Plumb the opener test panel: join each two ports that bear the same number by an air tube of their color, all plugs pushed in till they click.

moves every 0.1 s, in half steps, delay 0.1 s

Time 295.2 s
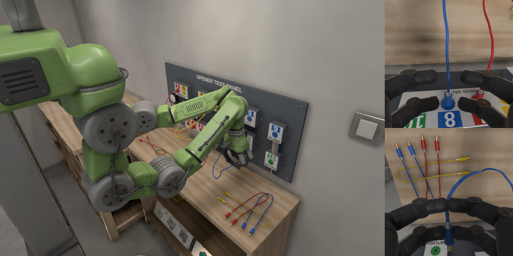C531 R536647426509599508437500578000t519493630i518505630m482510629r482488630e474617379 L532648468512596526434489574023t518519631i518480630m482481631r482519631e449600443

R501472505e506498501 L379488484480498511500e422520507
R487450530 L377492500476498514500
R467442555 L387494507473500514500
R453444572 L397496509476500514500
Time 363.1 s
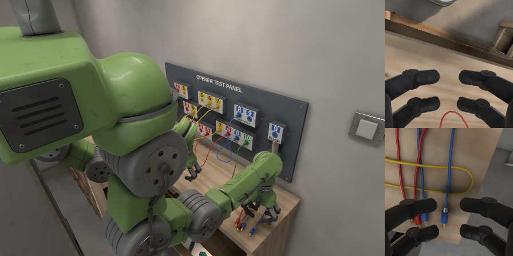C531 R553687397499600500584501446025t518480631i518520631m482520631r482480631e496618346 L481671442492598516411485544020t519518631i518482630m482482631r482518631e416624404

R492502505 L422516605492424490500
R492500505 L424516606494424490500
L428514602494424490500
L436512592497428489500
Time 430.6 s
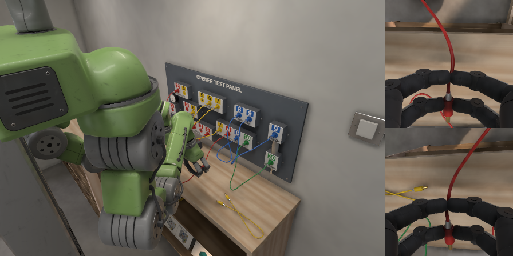C531 R498667438521598501438513578000t518492631i518505630m482511629r482488630e473618362 L468667470509599507435501576000t518507630i518495630m482488629r482511629e406622415

B500507500
B500515500
B500518500
B500511500
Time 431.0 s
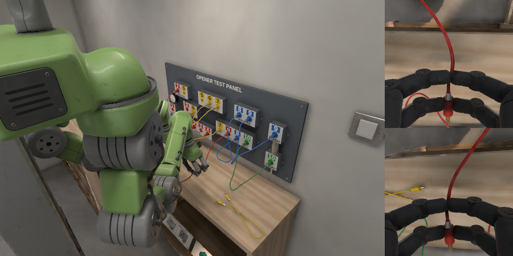C531 R496667440521598501438512578000t518492631i518505630m482511629r482488630e470618365 L466666472509599508435500576000t518507630i518495630m482488629r482511629e404622418

hold
B500500500
B500501500
B500501500
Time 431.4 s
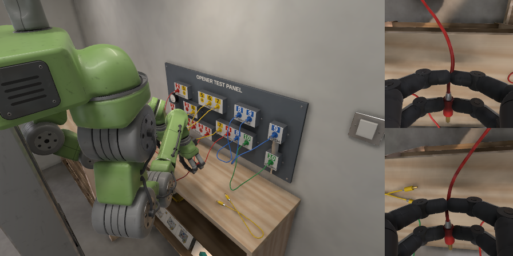C531 R494667443521598501438513578000t518492631i518505630m482511629r482488630e468618367 L463667475509599507435501576000t518507630i518495630m482488629r482511629e402622420

B500502500
B500504500
B500505500
L497500501 B500505500
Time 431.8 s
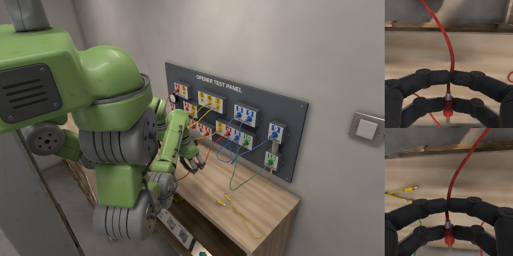C531 R493667444521598501438512578000t518492631i518505630m482511629r482488630e468618368 L463667475509599507435500576000t518507630i518495630m482488629r482511629e401622421

B500505500
B500506500
B500506500
B500506500
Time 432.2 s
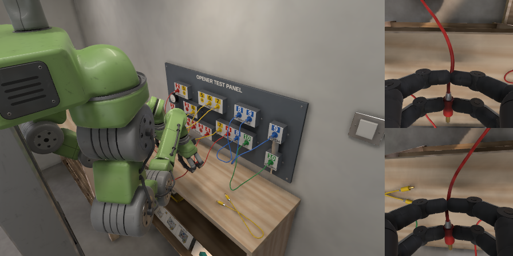C531 R492667445521598501438512578000t518492631i518505630m482511629r482488630e466618370 L461667477509599507435500576000t518507630i518495630m482488629r482511629e400622422

B500507500
B500508500
B500509500
B500509500
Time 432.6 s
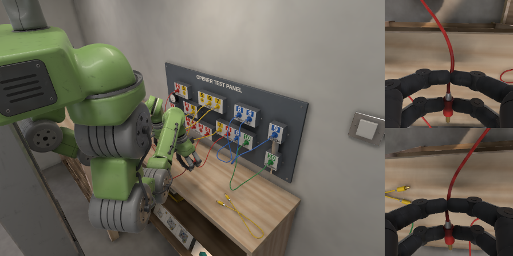C531 R490667448521598501438513578000t518492631i518505630m482511629r482488630e464618372 L459667480509599507435500576000t518507630i518495630m482488629r482511629e398622425

B500509500
B500509500
B500509500
B500510500
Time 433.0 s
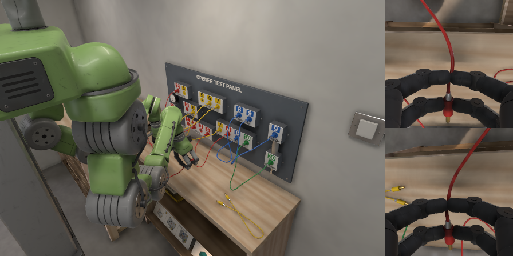C531 R487667451521598501438513578000t518492631i518505630m482511629r482488630e462618375 L457667483509599507435500576000t518507630i518495630m482488629r482511629e395622428

B500510500
B500510500
B500511500
B500511500
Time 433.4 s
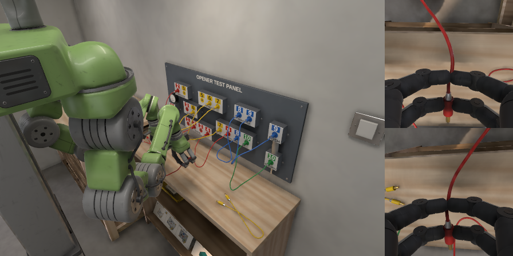C531 R484667454521598501438513578000t518492631i518505630m482511629r482488630e459618378 L454667486509599507435500576000t518507630i518495630m482488629r482511629e392622431

B500511500
B500511500
B500511500
B500511500
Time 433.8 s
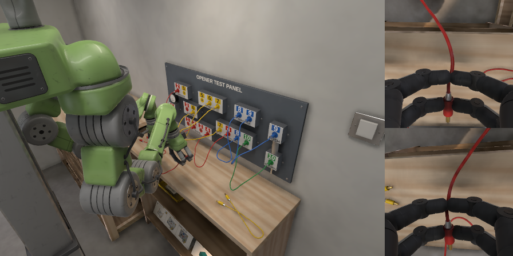C531 R481667457521598501438513578000t518492631i518505630m482511629r482488630e456618382 L451667489509599507435500576000t518507630i518495630m482488629r482511629e389622435

B500511500
B500511500
B500511500
B500511500
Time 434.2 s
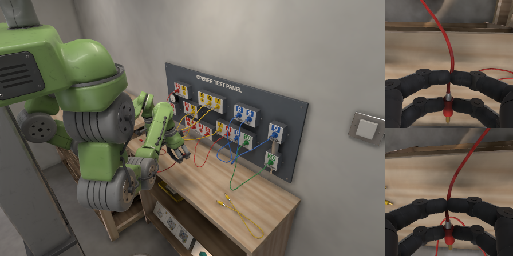C531 R478667462521598501438513578000t518492631i518505630m482511629r482488630e452618385 L447667493509599507435500576000t518507630i518495630m482488629r482511629e386622438

B500510500
B500510500
B500510500
B500510500
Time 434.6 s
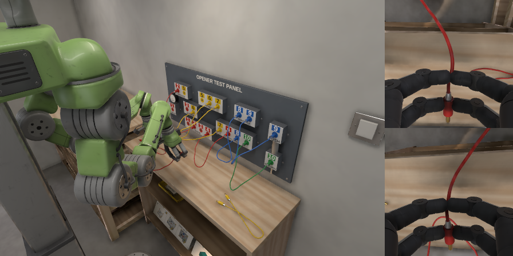C531 R475667465521598501438513578000t518492631i518505630m482511629r482488630e449618389 L444667497509599507435500576000t518507630i518495630m482488629r482511629e383622442

B500509500
B500509500
B500509500
B500508500
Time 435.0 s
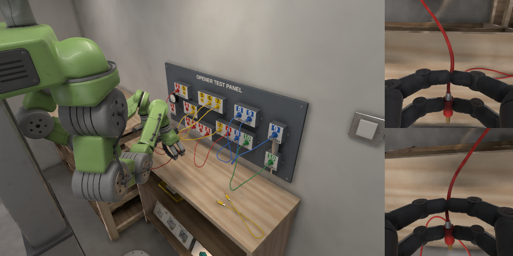C531 R472667468521598501438513578000t518492631i518505630m482511629r482488630e447618392 L442667500509599507435500576000t518507630i518495630m482488629r482511629e380622445

B500507500
B500507500
B500507500
B500507500
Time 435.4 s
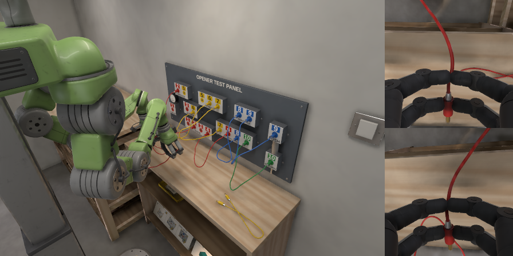C531 R470667470521598501438513578000t518492631i518505630m482511629r482488630e445618395 L440667502509599507435500576000t518507630i518495630m482488629r482511629e378622447

B500506500
B500505500
B500505500
B500504500
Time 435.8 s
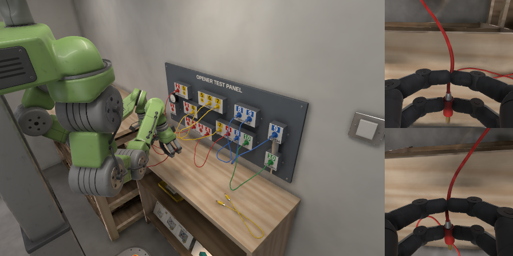C531 R468667472521598501438513578000t518492631i518505630m482511629r482488630e443618397 L438667504509599507435501576000t518507630i518495630m482488629r482511629e376622449

B500503500
B500503500
hold
B500502500
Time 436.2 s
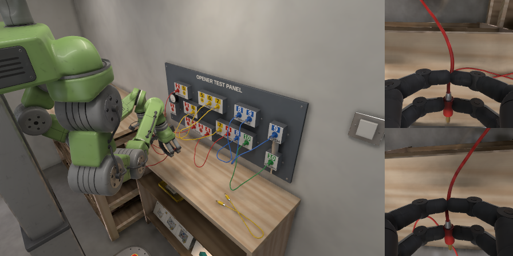C531 R467667473521598501438513578000t518492631i518505630m482511629r482488630e442618398 L437667505509599507435500576000t518507630i518495630m482488629r482511629e375622450

hold
hold
B500501500
B500502500
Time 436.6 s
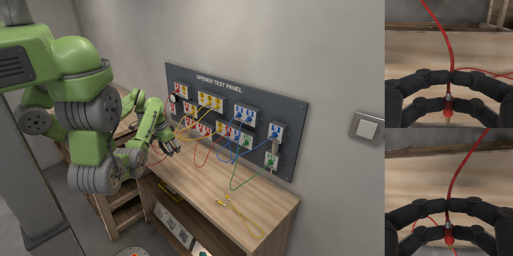C531 R467667474521598501438513578000t518492631i518505630m482511629r482488630e441618398 L437667506509599507435501576000t518507630i518495630m482488629r482511629e375622451

B500504500
B500506500
B500507500
B500508500
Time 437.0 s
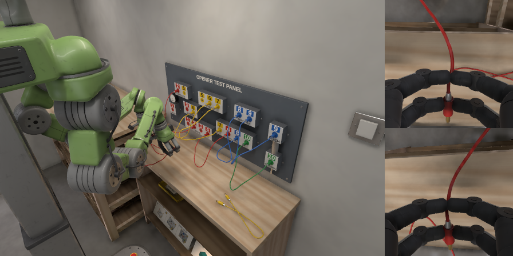C531 R466667475521598501438512578000t518492631i518505630m482511629r482488630e440618399 L436667507509599507435500576000t518507630i518495630m482488629r482511629e374622452

B500509500
B500510500
B500510500
B500510500
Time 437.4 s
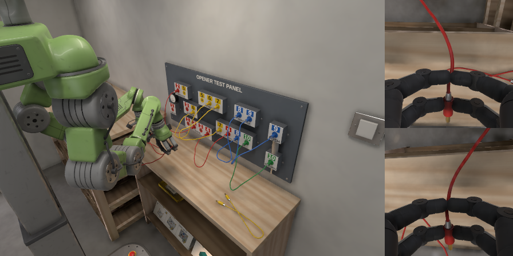C531 R463667478521598501438513578000t518492631i518505630m482511629r482488630e438618402 L433667510509599507435500576000t518507630i518495630m482488629r482511629e371622455

B500510500
B500509500
B500509500
B500508500
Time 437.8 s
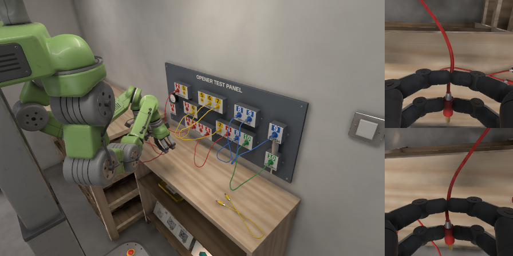C531 R460667482521598501438513578000t518492631i518505630m482511629r482488630e435618405 L430667513509599507435501576000t518507630i518495630m482488629r482511629e369622458

B500507500
B500505500
B500504500
hold
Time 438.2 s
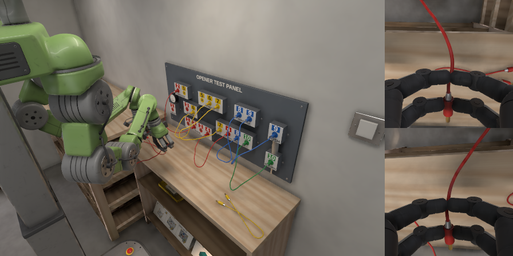C531 R458667484521598501438513578000t518492630i518505630m482511629r482488630e433618408 L428667515509599507435501576000t518507630i518495630m482488629r482511629e367622461

B500503500
B500511500
B500525500
B500538500
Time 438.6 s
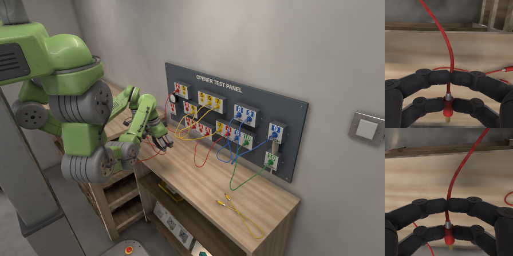C531 R457667485521598502438512578000t518492630i518505630m482511629r482488630e431618410 L427667517509599508435500576000t518507630i518495630m482488629r482511629e365622462

B500546500
B500548500
B499545500
B499536500
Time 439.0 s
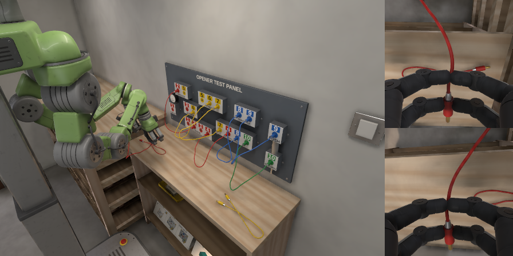C531 R443667502522598501438513578000t518492630i518505630m482511629r482488630e419618424 L412667534509599507435501576000t518507630i518495630m482488629r482511629e353622476

B500523500
hold
hold
hold
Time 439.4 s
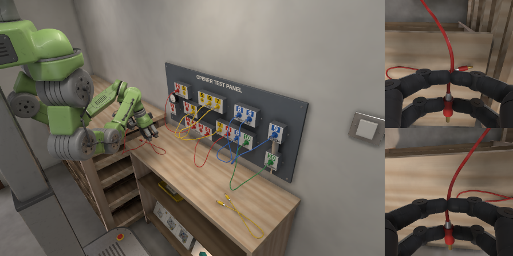C531 R437667508522598501439513578000t518492630i518505630m482511629r482488630e412618431 L407667539509599507435501576000t518507630i518495630m482488629r482511629e346622485

hold
hold
hold
hold
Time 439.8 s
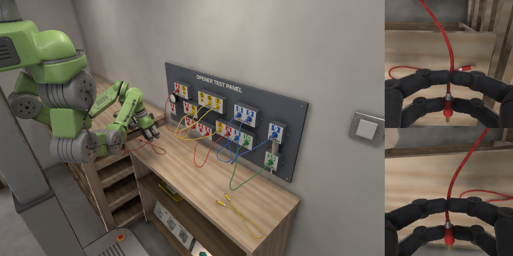C531 R438667507521598501438512578000t518492630i518505630m482511629r482488630e413618431 L408667538509599507435500576000t518507630i518495630m482488629r482511629e346622484

hold
hold
hold
hold
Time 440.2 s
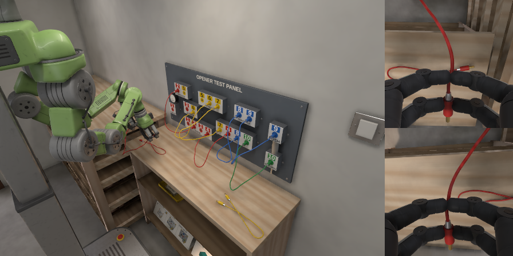C531 R438667507521598501438513578000t518492630i518505630m482511629r482488630e412618431 L408667539509599507435501576000t518507630i518495630m482488629r482511629e346622484

hold
hold
R508500510 L508496507
R526502522 L519494516
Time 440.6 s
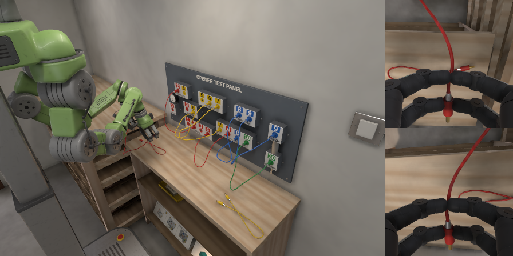C531 R438667507521598501438513578000t518492630i518505630m482511629r482488630e412618431 L408667539509599507435500576000t518507630i518495630m482488629r482511629e346622484

R552506542 L538490534
R571510561 L555486549
R585516576 L567482560
R592518580 L569480564
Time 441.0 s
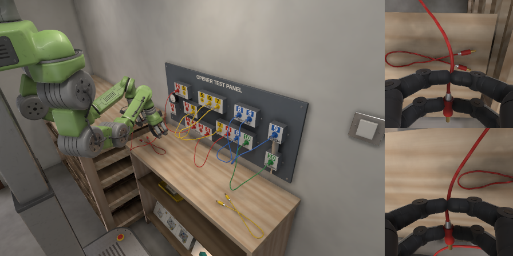C531 R450669518521598500438513578000t518492630i518505630m482511629r482488630e417617442 L417665547509599507435500576000t518507630i518495630m482488629r482511629e354621491

R590518576 L566480562503500499500
R577518566 L557480552
R556514547 L541484536
R533508527 L524488519
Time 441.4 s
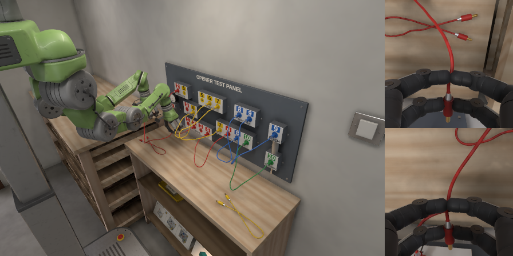C531 R467673533521598500439513578000t518492630i518505630m482511629r482488630e427610460 L430662560508599507435500576000t518507630i518495630m482488629r482511629e368617504

R513502510 L510492506
R503498499503500499500
hold
hold
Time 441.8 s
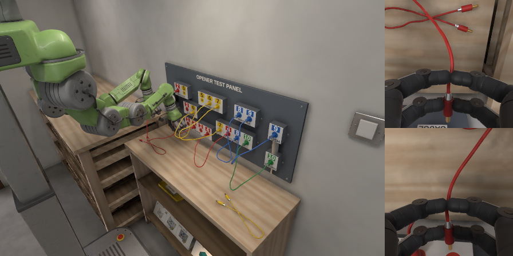C531 R472675537521598501439513578000t518492630i518505630m482511629r482488630e430607464 L433660562509599508435500576000t518507630i518495630m482488629r482511629e372615507

hold
R509498508
R518496517
R519496518
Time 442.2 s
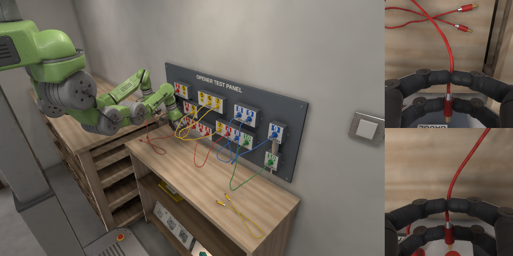C531 R473675538521598501439512578000t518492630i518505630m482511629r482488630e431606465 L433660562509599508435500576000t518507630i518495630m482488629r482511629e372615507

R517498515
R513498510
R510496506
R509494505
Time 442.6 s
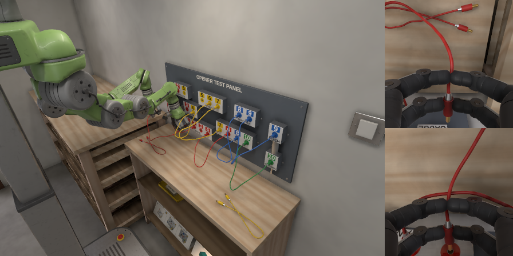C531 R476675541521598501439513578000t518492630i518505630m482511629r482488630e434602470 L433660563509599508435500576000t518507630i518495630m482488629r482511629e372615507

R510492506
R512490507
R513486510
R513480513
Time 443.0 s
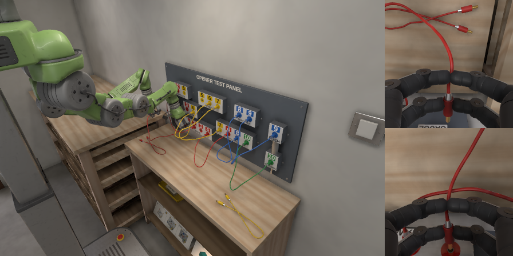C531 R476674542521598501439512578000t518492630i518505630m482511629r482488630e435601471 L433660562509599508435500576000t518507630i518495630m482488629r482511629e372615507

R513478513
R513484510
R507494504
R506496501
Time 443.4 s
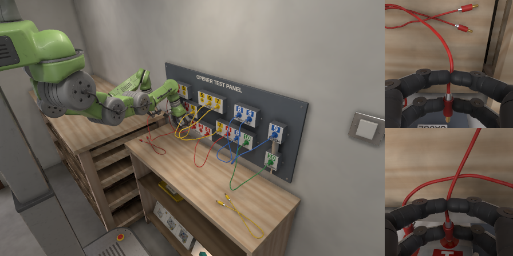C531 R478672543521598501439512578000t518492631i518505630m482511630r482488630e435599472 L433660563509599508435500576000t518507630i518495630m482488629r482511629e372615507

R505500499
hold
hold
hold
hold
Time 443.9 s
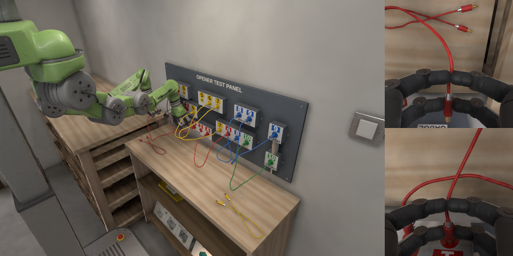C531 R478672543521598501439512578000t518492631i518505630m482511630r482489630e436599472 L433660562509599508435500576000t518507630i518495630m482488629r482511629e372615507

hold
R503498499
R503500499503498499500t500514490i500479485m500480487r500520487
R504504498505494496500t500521483i500471473m500471476r500529477
R505506496507492492500t500524479i500468467m500468471r500533471
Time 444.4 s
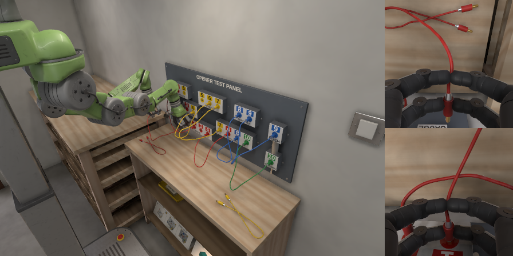C531 R478673544522598503438512577000t518492630i518505630m482511630r482489629e435599472 L433660562509599508435500576000t518507630i518495630m482488629r482511629e372615507

Ri500468467
R504498500i500468469
R509496505t501522481m500467471
R514494508
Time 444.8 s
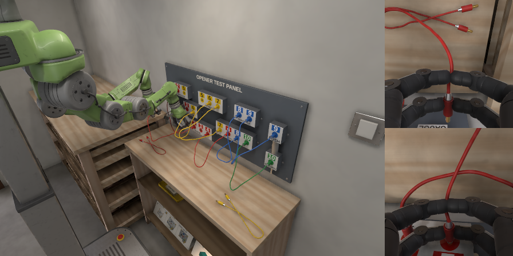C531 R479673543524597506436512576000t518494629i518504629m482511629r482489629e434603469 L433660562509599508435500576000t518507630i518495630m482488629r482511629e372615507

R516492509t500522481i500468469
R516490512i500468467
R518490513t499523480m500467472
R516490512t499523479i500467466
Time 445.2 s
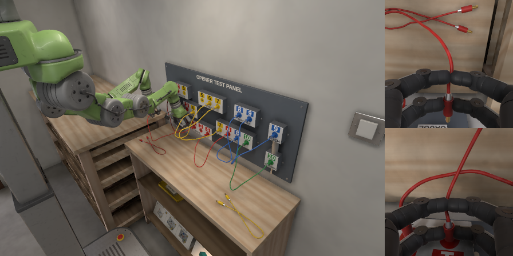C531 R480674544524597505436512576000t519494630i518504631m482511629r482489629e435601471 L433660562509599508435500576000t518507630i518495630m482488629r482511629e372615507

hold
Rr500533472
hold
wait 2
R508494502t500522480i500468468m500468473r500532473
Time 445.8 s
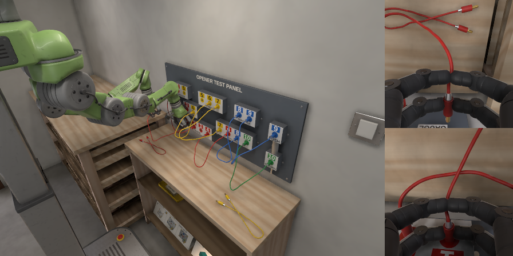C531 R480674544524597505436512576000t519494631i518504631m482511629r482489629e436600472 L433660562509599508435500576000t518507630i518495630m482488629r482511629e372615507

R501498498t500513488i500479481m500477484r500523484
R499498497t500498497i500500495m500495497r500505497
R499496497t499489501i500513500m500507502r500494502
R494486494t499487502i500516501m500508502r500492502
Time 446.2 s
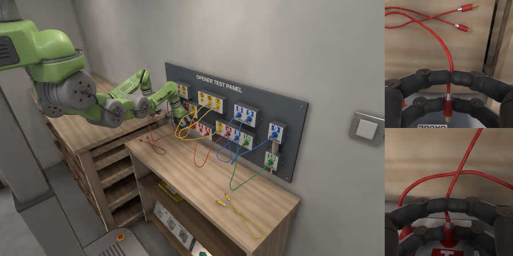C531 R480673544525597506436512576000t519493630i518504630m482511629r482489629e435602470 L434660563509599508435500576000t518507630i518495630m482488629r482511629e372615507

R484472488t499489502i500514502m500508502r500492502
R458458468t500496500i500506501m500504501r500496501
R431450448t500500499i500501500m500501500r500499500 L498498496
R411464427r500501500
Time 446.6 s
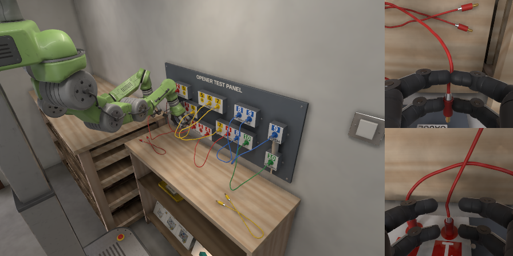C531 R476668542525597506436512576023t518480631i518519631m482519631r482481631e432605466 L434660563509599508435500576000t518507630i518495630m482488629r482511629e372615507

R400484413t500501500i500499500
R399502408
R402510407497502501500
R410516401496510502500
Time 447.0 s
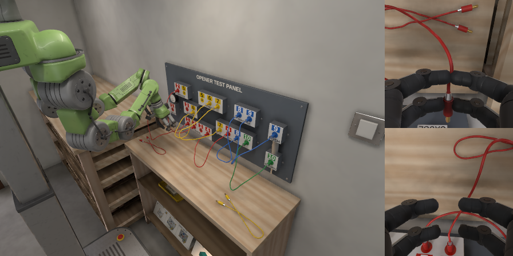C531 R455663525525597507436511576021t518481631i518518631m482519631r482482631e419616447 L433660562509599508435500576000t518507630i518495630m482488629r482511629e372615507

R427520392497520505500
R461524384498542508500
R498526381499566513500
R534524388500578516500 L506498497
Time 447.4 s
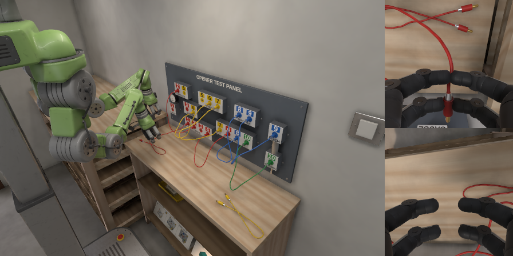C531 R441667502523597502449510585021t518482631i518518631m482519631r482482631e412622427 L433660563509599508435500576000t518507630i518495630m482488629r482511629e372615507

R559524393502582517500 L517500498
R575524400504584516500 L532502500
R581522406505584515500 L544504500
R580518415507578511500 L547506502
